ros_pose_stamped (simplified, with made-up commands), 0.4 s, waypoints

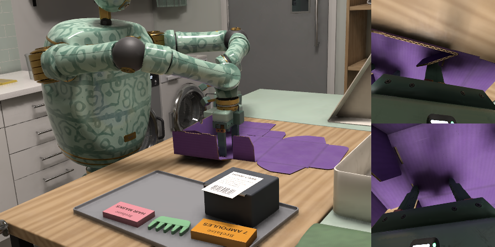R 551 9 15, 1 0 -100, -10 100 0, 76. L 459 144 29, 0 -13 -99, -10 99 -13, 0. Base. Camera 1247 -1114 459, -58 77 -26, 80 59 -6
right_pose: {position: {x: 0.5508, y: 0.0089, z: 0.0148}, orientation: {x: -0.049, y: 0.999, z: 0.000, w: 0.004}}
right_gripper: {position: 0.0756}
left_pose: {position: {x: 0.4591, y: 0.1443, z: 0.0290}, orientation: {x: 0.048, y: -0.997, z: 0.064, w: 0.003}}
left_gripper: {position: 0.0000}
base: {forward: 0.0000, left: 0.0000, turn_left: 0.000}

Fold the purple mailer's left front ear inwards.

right_pose: {position: {x: 0.5506, y: 0.0084, z: 0.0054}, orientation: {x: -0.050, y: 0.999, z: -0.004, w: 0.002}}
right_gripper: {position: 0.0759}
left_pose: {position: {x: 0.4441, y: 0.1292, z: 0.0254}, orientation: {x: 0.052, y: -0.994, z: 0.098, w: -0.003}}
left_gripper: {position: 0.0001}
